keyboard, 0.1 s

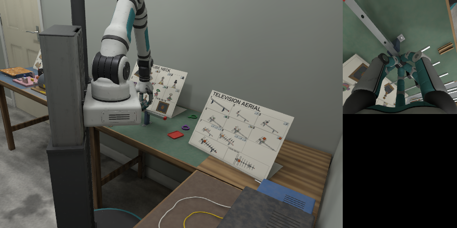R -116 568 1390, 0 100 0, -82 0 57, 15, tips 0 -11 145, 17 -6 145, 7 16 145, -7 16 144, -18 -6 146. Base. Camera 676, 3 40 92, 100 -7 0

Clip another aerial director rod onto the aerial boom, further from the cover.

> a1 f4 z6
